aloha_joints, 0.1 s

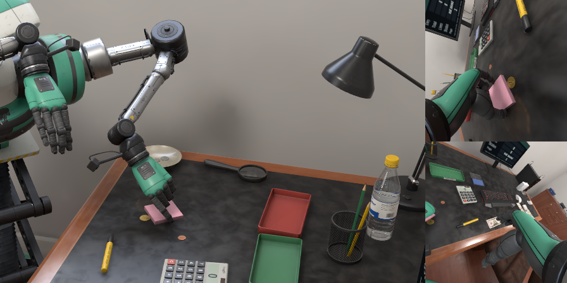R joints 130 19 -77 107 -101 102 -95, 468 45 274, 0 0 -100, 100 0 0, 96, tips 15 -12 123, 21 106 124, 4 106 125, -13 107 122, -28 104 102. L joints -28 112 27 135 38 -66 65, 493 303 13, 6 42 -90, -99 12 -1, 47, tips 13 -5 124, 15 -90 125, 6 -45 63, -11 -43 56, -22 -42 51. Torso joints 118. Camera 1802 -448 986, -73 50 -46, 55 84 4
[-0.485, 1.958, 0.476, 2.356, 0.669, -1.160, 1.126, 0.49, 0.013, -0.005, 0.124, 0.015, -0.090, 0.125, 0.006, -0.045, 0.063, -0.011, -0.043, 0.056, -0.022, -0.042, 0.051, 2.274, 0.328, -1.337, 1.860, -1.757, 1.780, -1.658, 1.00, 0.015, -0.012, 0.123, 0.021, 0.106, 0.124, 0.004, 0.106, 0.125, -0.013, 0.107, 0.122, -0.028, 0.104, 0.102, 0.118]

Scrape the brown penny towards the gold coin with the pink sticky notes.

[-0.449, 1.937, 0.473, 2.362, 0.699, -1.156, 1.087, 0.33, 0.019, -0.030, 0.122, 0.017, -0.066, 0.124, 0.006, -0.044, 0.063, -0.011, -0.043, 0.055, -0.022, -0.042, 0.051, 2.275, 0.328, -1.336, 1.860, -1.756, 1.781, -1.658, 1.00, 0.015, -0.012, 0.123, 0.021, 0.106, 0.124, 0.004, 0.106, 0.125, -0.013, 0.107, 0.122, -0.028, 0.104, 0.102, 0.118]
